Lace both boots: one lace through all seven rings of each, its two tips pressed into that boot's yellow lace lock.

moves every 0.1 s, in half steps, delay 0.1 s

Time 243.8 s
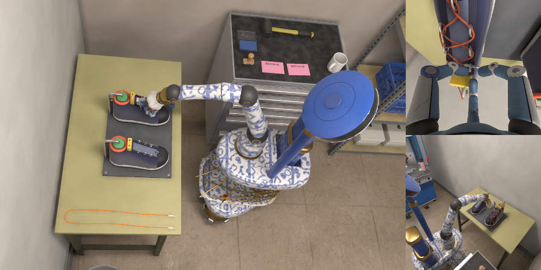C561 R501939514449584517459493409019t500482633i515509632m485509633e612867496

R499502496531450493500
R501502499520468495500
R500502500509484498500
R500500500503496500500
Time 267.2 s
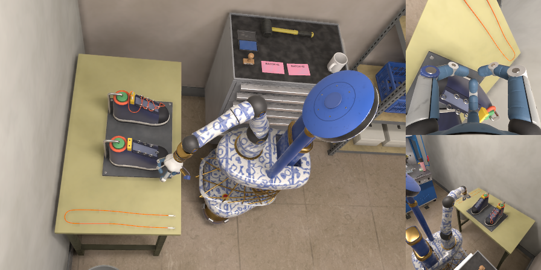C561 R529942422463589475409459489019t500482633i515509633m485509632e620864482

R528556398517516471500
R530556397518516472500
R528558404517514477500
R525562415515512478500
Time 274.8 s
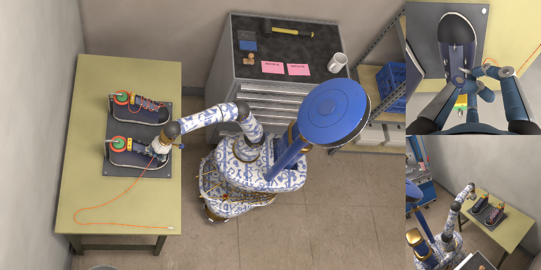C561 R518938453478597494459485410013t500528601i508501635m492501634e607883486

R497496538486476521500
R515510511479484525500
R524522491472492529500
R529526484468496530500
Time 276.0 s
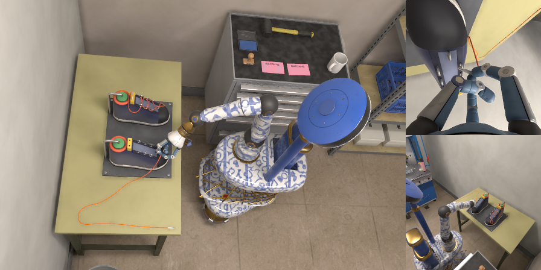C561 R525946454441564451496437422013t500528600i508501635m492501634e637873491

hold
hold
hold
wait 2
R497504500499500501500
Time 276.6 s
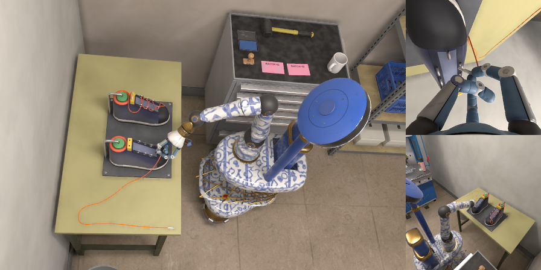C561 R525945453441564451496437422013t500528601i508501635m492501634e636873491

R496510501497500500500
R491516502496500498500
R488522505496500501500
R488524505496500501500
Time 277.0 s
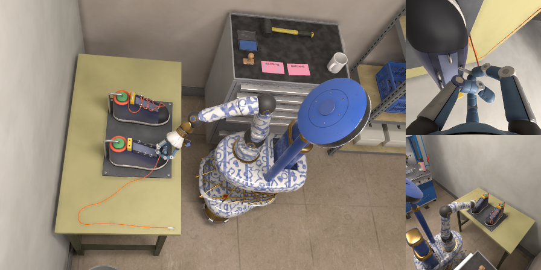C561 R524948454441563449497435424013t500528600i508501635m492501634e634873492

R490524507
R493520507503500500500
R497518508510502499500
R501514510517506498500
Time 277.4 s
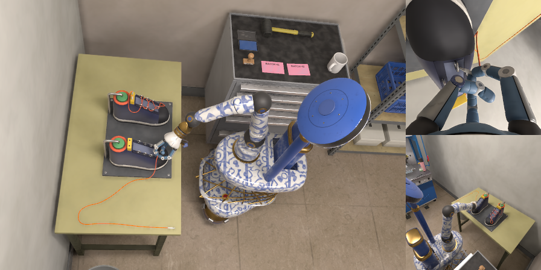C561 R522953455441563450497436424013t500528600i508501635m492501635e630874494

R501512513523508498500
R502510514524508497500
R504508513523508498500
R502504509518506499500
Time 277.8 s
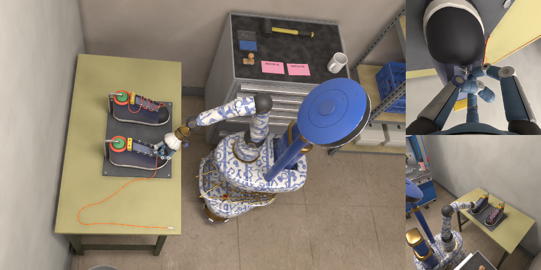C561 R522956458440571464491449415013t500528601i508501635m492501635e631874493

R501502507513504499500
hold
hold
hold
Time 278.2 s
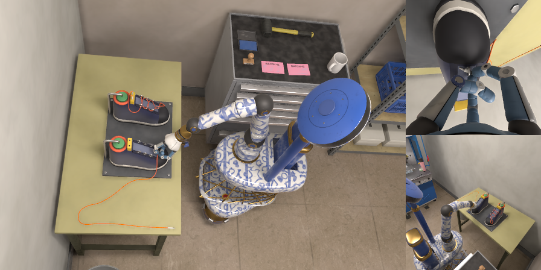C561 R522957459439574471489455411013t500528600i508501635m492502635e631874491

Ri494499497m507499496
Rt500500499
Ri493499496
hold
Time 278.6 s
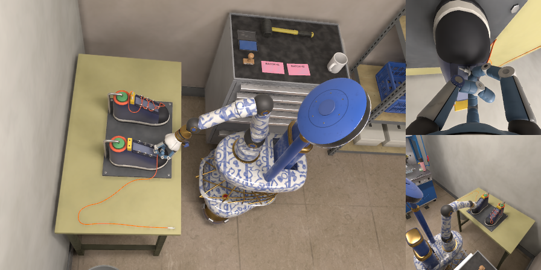C561 R522957459439574471489455411013t500528600i508501636m492502635e631874491

R501500501t500499501
Ri496499498m504499498
Ri503502502m497502502
Rt500499500i502501500m498501500
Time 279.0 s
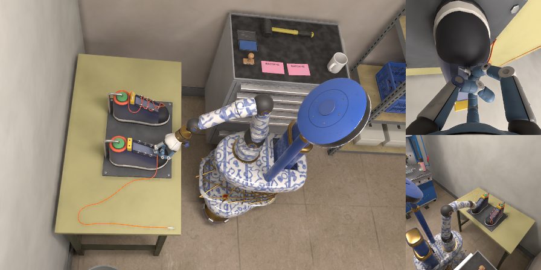C561 R522957459439574471489455411013t500527600i508502636m492503636e631874491

Rt500500499
Ri504502502m496501502
Rt500501498
Ri503503502m496502502
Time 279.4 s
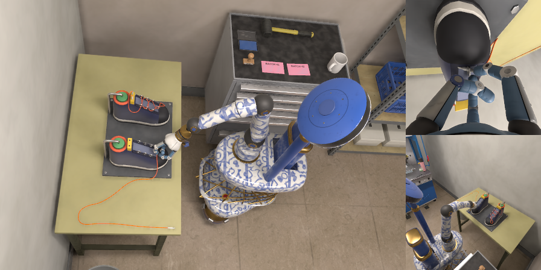C561 R522957460439574471489455411017t500527600i511503637m489505637e632874491

Rt500501500i503503502m497503502
Ri503504502m497503502
Rt500499500m497503502
Rt500499501i503503502m497503502
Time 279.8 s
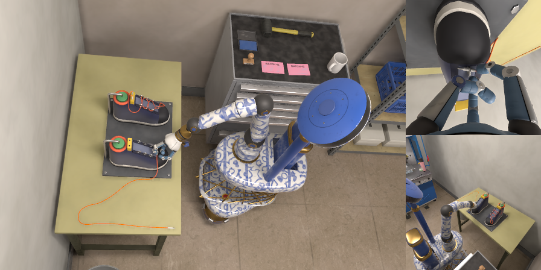C561 R522957460439574471489455411024t500528599i515507640m485507639e632874491

Ri503503502m497503502
Rt500499500i503503502m496503502
Rt500500499i504503502m496502502
Ri504502502m496502502
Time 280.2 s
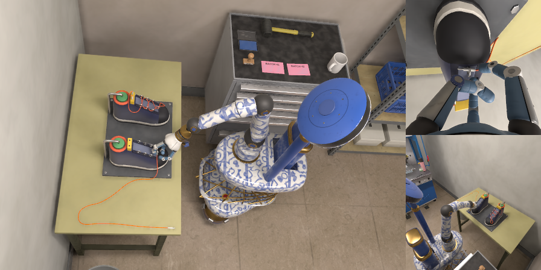C561 R522957460439574471489455411029t500526599i518510642m482511642e632874491

R500498500t500491515i486492491m514492491
R503494500t500463533i490494490m510494490
R506490500t500460530i497498491m503498491
R510486502501498499500t500469518i505503496m496503496
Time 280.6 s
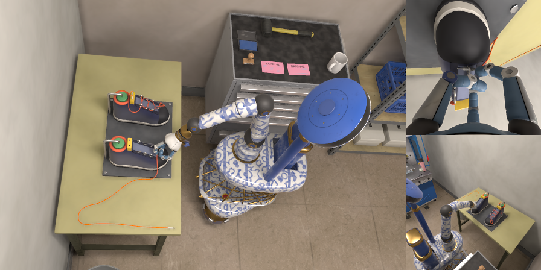C561 R523956459439574471489455411004t500507622i510505635m490506635e632874491

R513482505504494496500t500483507
R511484509509484492500t500493502
R508492512512476489500
R502498511509478489500
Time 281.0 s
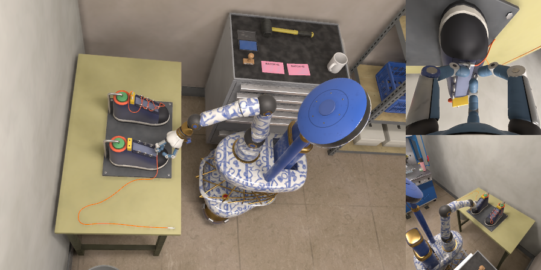C561 R525953461445578469495460408018t500483633i515509633m485509632e634873491

R501500510506482492500
R500500506504490496500
hold
hold
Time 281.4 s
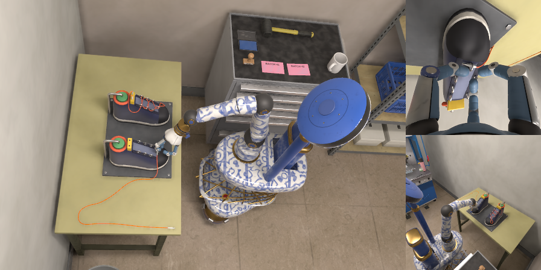C561 R526953462452582468503465407019t500483633i516509633m485509632e631874492

hold
Rt500505504
Rt500511504
Rt500517496
Rt500522486
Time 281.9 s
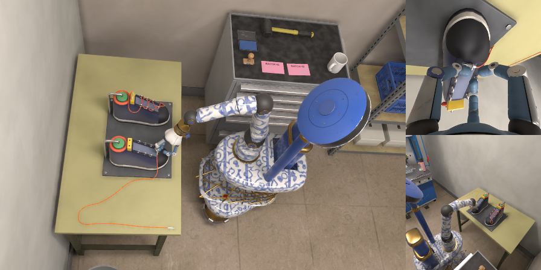C561 R526953462452582468503465407014t500490636i516509633m485509632e631874492

Rt500521485
Rt500519483
Rt500517482
Rt500515481
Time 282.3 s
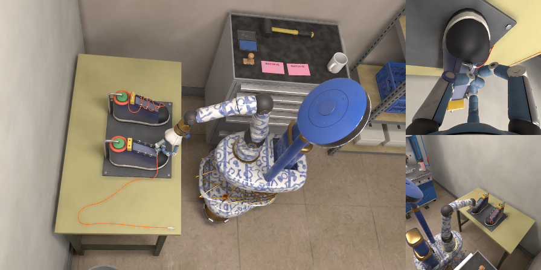C561 R526953462452582468503465407018t500516618i516509633m485509632e631874492

hold
hold
R498506504500496500500
R494512508503494500500
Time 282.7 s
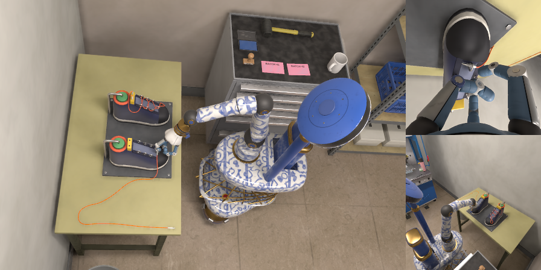C561 R526953462452582467503465407026t500528602i516509633m485509632e631874492

R488518514506492500500
R487524515506490500500t500500501
R487524512
R488520505503496500500
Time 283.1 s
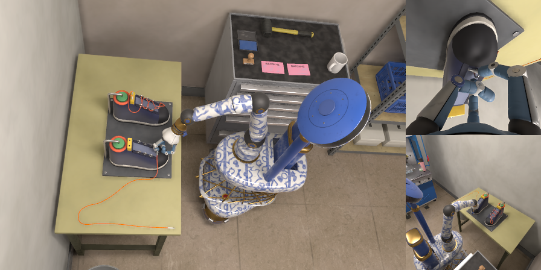C561 R523958465454583467509468406026t500528602i516509633m485509632e627875494

R491514502
R494508500t500500498
R497504500
hold
